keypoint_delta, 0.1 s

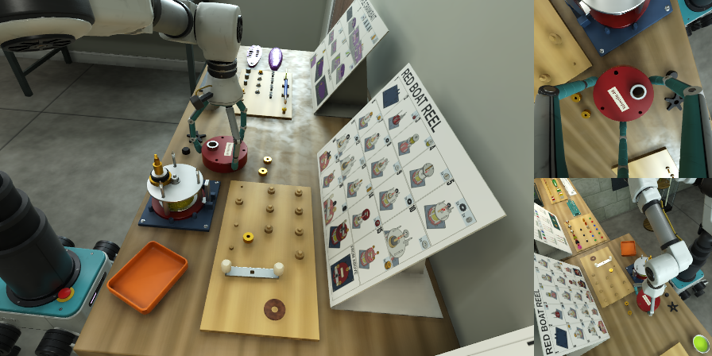R -72 498 629, 0 100 0, -45 0 89, 106, tips 0 -59 199, 53 31 200, -51 29 200. Base. Camera 530, 4 68 73, 100 -6 0

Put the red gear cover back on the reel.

R499460501494500513507500486t500513500i482489499m518488499 B500500500
